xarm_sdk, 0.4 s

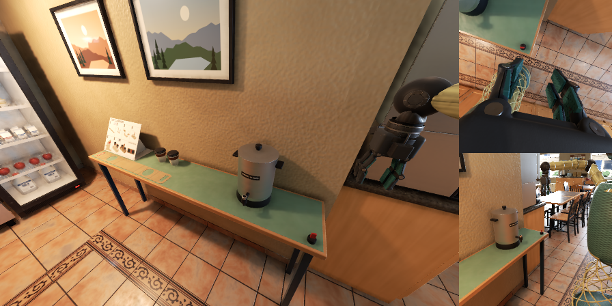R 627 -253 1159, 0 1 -100, -7 -100 -1, 56. Base. Camera 135 29 1454, 82 30 -50, 34 -94 0
arm.set_servo_cartesian([627.4, -252.9, 1159.0, -179.5, 0.2, -3.9])
arm.set_gripper_position(424)
base.move(0.0, 0.0, 0.0)

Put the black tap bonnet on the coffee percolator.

arm.set_servo_cartesian([628.3, -250.8, 1158.6, -179.8, 0.2, -3.9])
base.move(-30.7, 2.0, -7.5)
